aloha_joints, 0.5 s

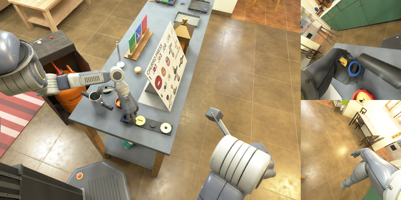R joints 29 74 -48 89 42 -101 34, 582 -168 385, 0 0 -100, 100 0 0, 96, tips 15 -12 123, 24 105 124, 6 106 125, -10 40 66, -21 39 60. L joints -86 -34 83 90 70 -79 -81, 360 242 34, 0 0 -100, -21 98 0, 70, tips 15 -4 125, 24 -88 125, 6 -89 126, -10 -40 66, -22 -39 60. Torso joints 713. Base. Camera 309 -202 874, 19 50 -84, 95 -31 3
[-1.499, -0.589, 1.447, 1.574, 1.225, -1.370, -1.411, 0.73, 0.015, -0.004, 0.125, 0.024, -0.088, 0.125, 0.006, -0.089, 0.126, -0.010, -0.040, 0.066, -0.022, -0.039, 0.060, 0.502, 1.285, -0.838, 1.558, 0.728, -1.756, 0.599, 1.00, 0.015, -0.012, 0.123, 0.024, 0.105, 0.124, 0.006, 0.106, 0.125, -0.010, 0.040, 0.066, -0.021, 0.039, 0.060, 0.713, 0.000, 0.000, 0.000]

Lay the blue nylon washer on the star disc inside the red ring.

[-1.495, -0.578, 1.436, 1.548, 1.219, -1.352, -1.434, 0.57, 0.015, -0.011, 0.125, 0.024, -0.079, 0.125, 0.006, -0.079, 0.126, -0.010, -0.040, 0.066, -0.021, -0.039, 0.060, 0.502, 1.285, -0.838, 1.558, 0.728, -1.756, 0.599, 1.00, 0.015, -0.012, 0.123, 0.024, 0.106, 0.124, 0.005, 0.106, 0.125, -0.010, 0.040, 0.066, -0.021, 0.039, 0.060, 0.713, 0.000, 0.000, 0.000]
